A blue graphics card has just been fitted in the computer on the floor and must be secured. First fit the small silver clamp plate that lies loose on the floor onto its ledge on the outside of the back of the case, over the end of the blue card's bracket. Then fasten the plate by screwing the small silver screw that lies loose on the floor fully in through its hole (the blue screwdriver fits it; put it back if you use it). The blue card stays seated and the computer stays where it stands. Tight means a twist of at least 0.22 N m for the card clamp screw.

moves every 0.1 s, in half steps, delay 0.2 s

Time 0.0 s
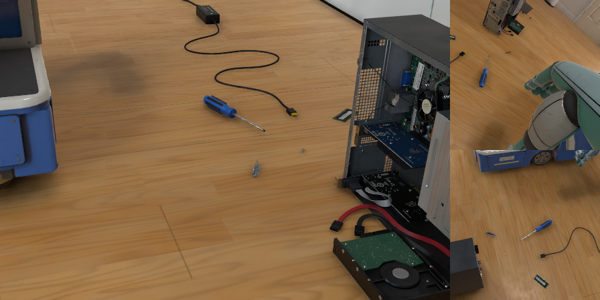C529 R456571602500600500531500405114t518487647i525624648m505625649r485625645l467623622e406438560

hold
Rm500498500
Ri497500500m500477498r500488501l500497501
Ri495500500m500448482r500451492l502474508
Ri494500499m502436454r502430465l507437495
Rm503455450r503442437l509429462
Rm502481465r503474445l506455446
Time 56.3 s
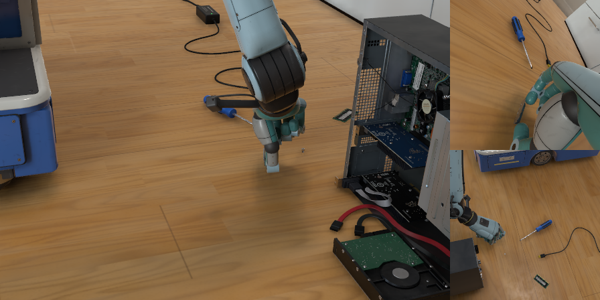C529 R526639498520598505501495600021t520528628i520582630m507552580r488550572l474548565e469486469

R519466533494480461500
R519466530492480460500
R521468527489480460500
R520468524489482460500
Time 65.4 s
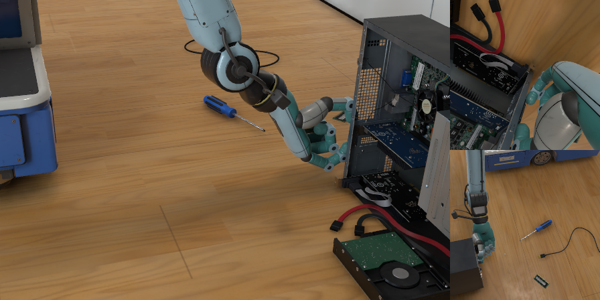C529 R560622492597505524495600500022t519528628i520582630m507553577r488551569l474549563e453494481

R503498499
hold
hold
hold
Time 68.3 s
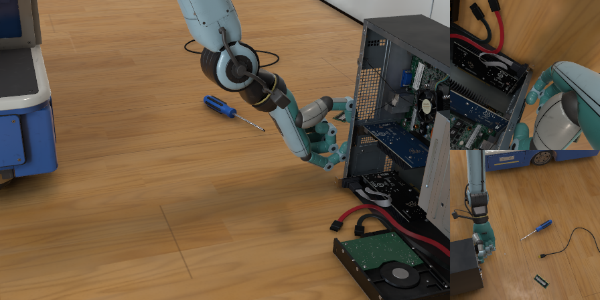C529 R560622493597505524495600500021t520528628i520583630m507552580r488549571l475547565e453494481

hold
hold
hold
R501498498
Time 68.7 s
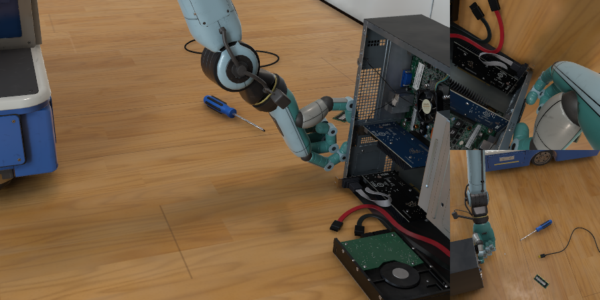C529 R560622493597505524495600500021t520528628i520583630m507552580r488549571l475547565e453494481

hold
hold
hold
hold
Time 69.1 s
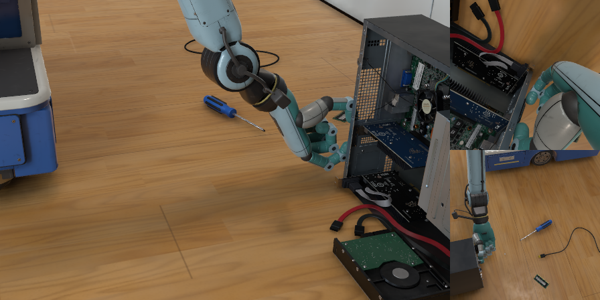C529 R560622493597505524495600500021t520528628i520583630m507552580r488549571l475547565e453494481

R501498498
hold
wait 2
R501500498i501495498
Rr500500499l500501500
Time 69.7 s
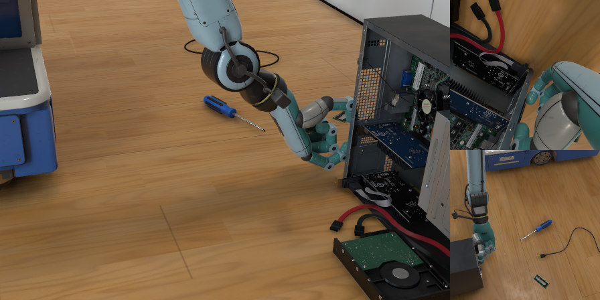C529 R560622493597505524495600500021t520528628i520583630m507552580r488549571l475547565e453493481

Rt501503499m500500499l500501499
Ri501494498m500500498r500501498l500501498
Rm500501497r500501498
Rr500501498
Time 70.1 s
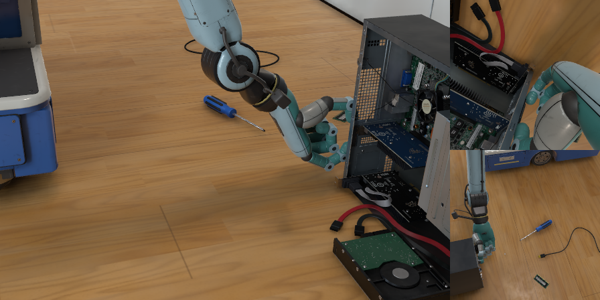C529 R560622492597505524495600500021t519528628i520583630m507552580r488549571l474548564e453494481

hold
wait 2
R503498499
hold
hold
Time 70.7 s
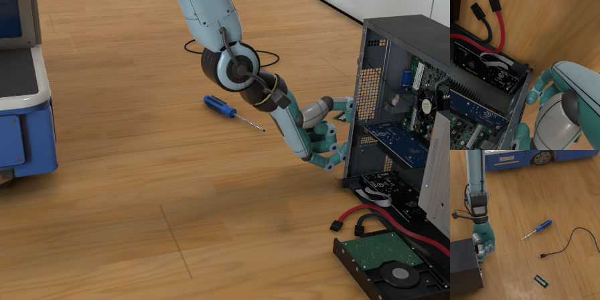C529 R560622492597505524495600500022t519528628i520583630m507553577r488550569l474549563e453494481

hold
hold
hold
R504500500
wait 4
R506498501
hold
hold
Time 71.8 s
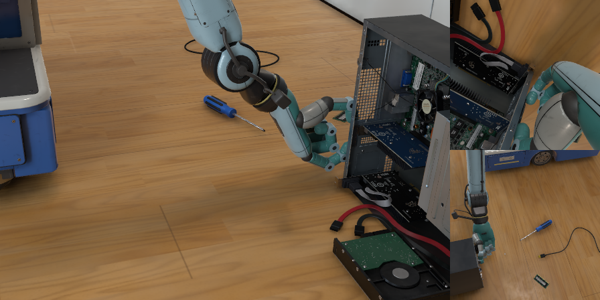C529 R560622492597505524495600499022t519528628i520583630m507553577r488550569l474549563e453494481

hold
R507498500
hold
hold
R504498500
R503500499
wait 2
R501498498
